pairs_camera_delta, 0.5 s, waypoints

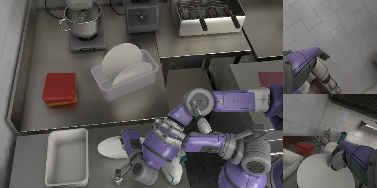R -75 181 1136, -33 13 94, -7 -99 11, 0, tips 16 47 122, 16 60 124, 7 45 63, -11 43 56. L 88 49 742, -55 -70 46, 83 -39 40, 96, tips 15 12 123, 21 -106 124, 4 -106 125, -13 -107 122. Camera 1211, 1 -60 -80

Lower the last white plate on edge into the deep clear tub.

R: position x=-1 y=-10 z=-5 rotation rx=-0.8 ry=+0.4 rz=-0.3 thumb thumb_x=+0 thumb_y=+7 thumb_z=-3 index index_x=+2 index_y=-14 index_z=-5 middle middle_x=+0 middle_y=+0 middle_z=+0 ring ring_x=+0 ring_y=+0 ring_z=+0 | L: position x=-1 y=+0 z=+0
